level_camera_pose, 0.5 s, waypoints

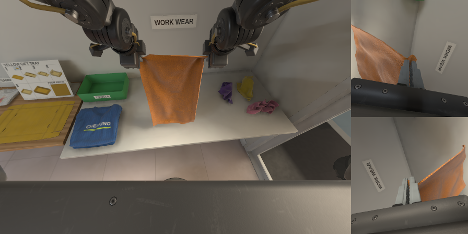R 131 245 443, 0 71 71, 0 71 -71, 3. L -139 245 440, 0 71 71, -1 -71 71, 4. Base. Head 0 56. Camera 788, 0 83 56, 100 0 0
R533561361500571571500571429003 L465561360500571571499429571004 B500500500 E500500

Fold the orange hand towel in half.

R534561361500571571500571429005 L466561360500571571499429571006 B501500554
